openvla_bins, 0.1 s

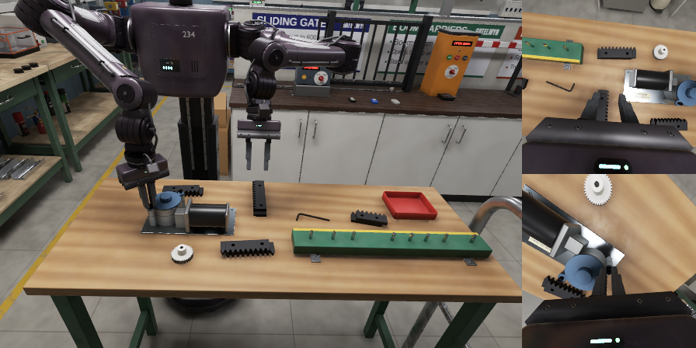R -293 74 796, -5 84 54, -75 32 -57, 8. L -10 -23 814, -4 98 18, -100 -3 -5, 35. Base. Camera 587, 5 -84 -54

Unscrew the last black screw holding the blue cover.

128 128 128 130 91 104 0 128 128 128 128 128 128 80 128 128 128
